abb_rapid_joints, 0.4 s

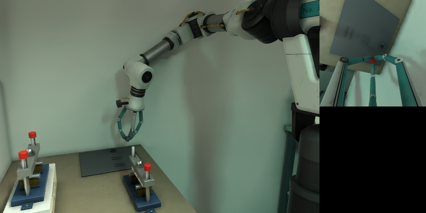R joints 26 98 -56 104 -109 53 -63, 359 -590 71, 16 -24 -96, -15 -96 22, 12, tips 0 -11 198, 10 6 199, -12 8 199. Torso joints 439. Base. Camera 582 363 416, -36 -91 -21, -93 36 0
MoveAbsJ [25.6,98.2,-55.8,104.0,-109.2,53.0,-63.0], vmax, fine, tool0;
g_MoveTo 12.3;
Set_thumb [0.0,-11.3,197.9];
Set_index [10.3,5.6,198.5];
Set_middle [-12.4,7.6,198.8];
Set_torso [439.0];
Set_base [0.0,0.0,0.0];

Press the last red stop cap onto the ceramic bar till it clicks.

MoveAbsJ [31.7,97.2,-53.3,118.7,-114.1,61.2,-51.5], vmax, fine, tool0;
g_MoveTo 21.2;
Set_thumb [0.0,8.8,189.9];
Set_index [-18.6,-9.7,184.9];
Set_middle [17.6,-10.7,183.8];
Set_base [-0.1,-0.1,0.0];
